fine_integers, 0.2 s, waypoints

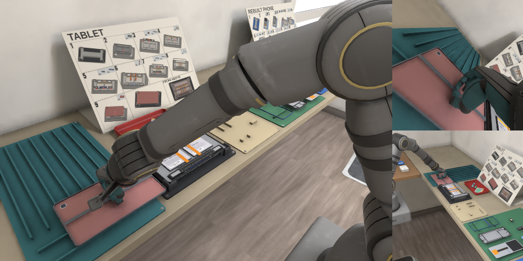R 503 213 862, 1 0 -100, 100 -1 1, 0, tips 15 30 90, 16 46 91, 6 36 59. Base. Camera 123 352 1303, 58 -59 -57, -69 -72 4
50308,21329,86170,22312,22010,181,0,1480,3043,8986,1594,4628,9110,559,3639,5938,0,0,0

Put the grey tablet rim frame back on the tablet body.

50291,21260,86333,22313,22013,165,0,1550,3416,8841,1614,4312,8974,553,3629,5998,-3,-5,-2
